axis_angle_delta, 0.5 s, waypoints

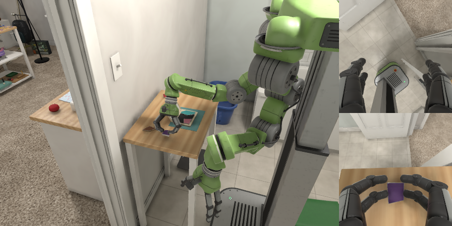R 494 88 887, 0 53 -85, 100 0 0, 23, tips 18 -22 129, 18 17 129, -18 23 131, -18 -23 131. L 237 422 926, 20 3 -98, 79 -60 14, 126, tips 18 74 147, 18 -74 147, -18 -74 147, -18 74 147. Base. Camera 130 934 1644, 31 -76 -57, -94 -35 -3

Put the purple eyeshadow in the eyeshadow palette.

right position: -2.0 -8.4 1.9; rotation: -0.01 0.01 1.00 32.9; gripper: 2.4; thumb: 0.0 -0.1 0.0; index: 0.0 0.0 0.0; middle: 0.0 -0.6 -0.3; ring: 0.0 0.6 -0.3
left position: 0.0 0.0 0.0; rotation: 0.94 -0.34 0.01 0.1
base: 0.0 0.0 0.0
